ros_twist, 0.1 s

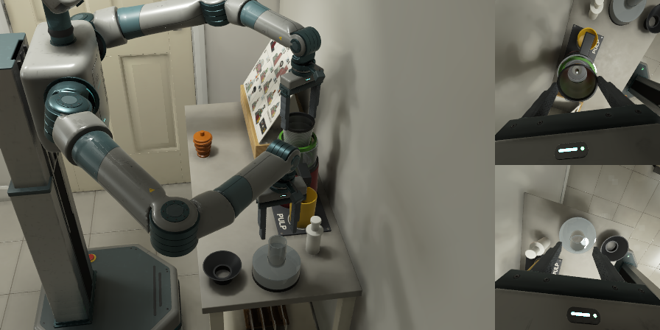R 587 -386 176, 0 0 -100, -99 -13 0, 78. L 708 -64 314, 0 0 -100, -89 -46 0, 99. Base. Camera 354 -1388 1242, 11 77 -63, 99 -14 0

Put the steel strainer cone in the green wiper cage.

right_twist: {linear: {x: 0.000, y: 0.000, z: 0.000}, angular: {x: 0.00, y: 0.00, z: 0.00}}
right_gripper: {position: 0.078}
left_twist: {linear: {x: 0.000, y: 0.001, z: -0.051}, angular: {x: 0.00, y: 0.00, z: 0.00}}
left_gripper: {position: 0.089}
cmd_vel: {linear: {x: 0.000, y: 0.000}, angular: {z: 0.00}}
